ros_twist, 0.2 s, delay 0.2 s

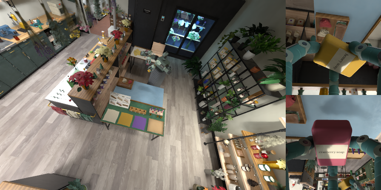R 410 -116 554, 32 32 -89, -30 93 22, 53, tips 0 -37 146, 29 15 146, -29 16 146. L 531 84 583, 35 -29 -89, 22 95 -23, 53, tips 0 36 146, 29 -16 146, -30 -16 146. Base. Camera 1773 1053 1896, -46 -35 -82, -78 61 18

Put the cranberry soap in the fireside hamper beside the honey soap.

right_twist: {linear: {x: -0.003, y: 0.002, z: 0.001}, angular: {x: 0.00, y: 0.00, z: 0.00}}
right_gripper: {position: 0.038}
right_thumb: {thumb_x: 0.000, thumb_y: 0.000, thumb_z: 0.000}
right_index: {index_x: 0.000, index_y: 0.000, index_z: 0.000}
right_middle: {middle_x: 0.000, middle_y: 0.000, middle_z: 0.000}
left_twist: {linear: {x: -0.004, y: 0.002, z: 0.001}, angular: {x: 0.00, y: 0.00, z: 0.00}}
left_gripper: {position: 0.038}
left_thumb: {thumb_x: 0.000, thumb_y: 0.000, thumb_z: 0.000}
left_index: {index_x: 0.000, index_y: 0.000, index_z: 0.000}
left_middle: {middle_x: 0.000, middle_y: 0.000, middle_z: 0.000}
cmd_vel: {linear: {x: 0.229, y: -0.187}, angular: {z: -0.28}}
